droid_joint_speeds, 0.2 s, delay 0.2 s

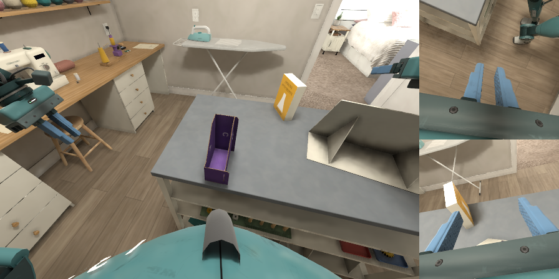R joints 84 77 -73 86 -115 38 -154, 620 -525 348, 90 -11 -41, -12 -99 -2, 85. L joints 109 82 -101 99 -66 90 -74, 401 391 246, 1 -37 -93, -100 2 -2, 18. Torso joints 429. Base. Head 3 45. Camera 110 4 539, 71 4 -70, 5 -100 0

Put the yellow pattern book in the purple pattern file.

[0.00, 0.01, 0.00, 0.00, 0.01, -0.01, -0.01, 0.23, 0.00, 0.00, 0.00, 0.01, 0.00, 0.00, 0.01, 0.84, 0.000, 0.082, -0.103, 0.47, 0.00, 0.00]
